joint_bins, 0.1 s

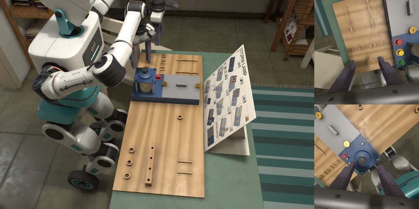R joints 118 8 -85 95 -61 96 -45, 343 34 230, 0 0 -100, -72 -70 0, 65. L joints 132 59 -111 115 115 -95 53, 378 271 188, 0 0 -100, 0 -100 0, 65. Torso joints 256. Base. Camera 604 -866 1049, -13 63 -77, 98 19 -2

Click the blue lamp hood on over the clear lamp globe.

132 138 134 143 136 130 136 130 128 128 128 128 128 128 128 130 128 128 128 128
